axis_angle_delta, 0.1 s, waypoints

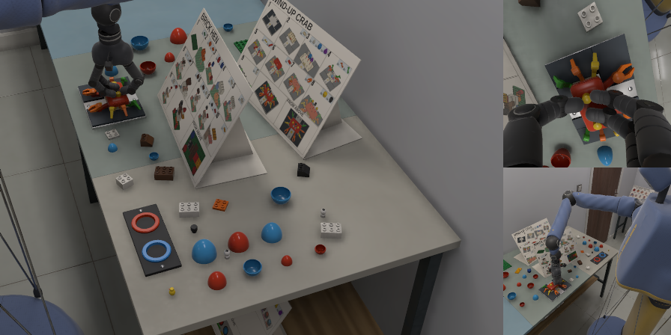R 591 25 845, 1 1 -100, -65 76 0, 5, tips 0 -17 158, 15 13 160, -15 8 158. Base. Camera -354 -1361 1999, 55 51 -66, 68 -73 1

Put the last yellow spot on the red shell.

position: 0.0 -0.1 -0.1; rotation: -0.71 0.52 0.49 0.8; gripper: 0.3; thumb: 0.0 0.1 0.0; index: 0.0 -0.2 0.0; middle: 0.0 0.1 0.1
base: 0.0 0.0 0.0
